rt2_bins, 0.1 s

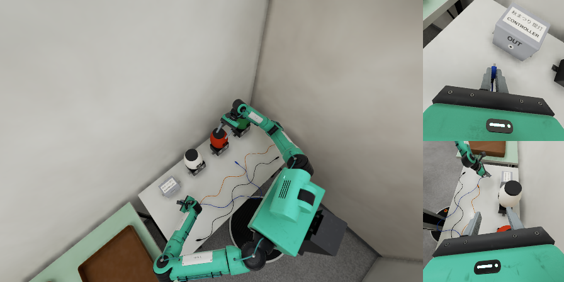R 559 -214 1177, 13 73 -67, 98 -1 18, 58. L 596 264 837, 66 12 -74, 19 -98 0, 11. Base. Camera 210 264 2202, 32 -34 -88, -81 -59 -7

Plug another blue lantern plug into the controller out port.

0 128 128 128 128 128 128 119 132 128 126 128 128 113 255 128 128 128
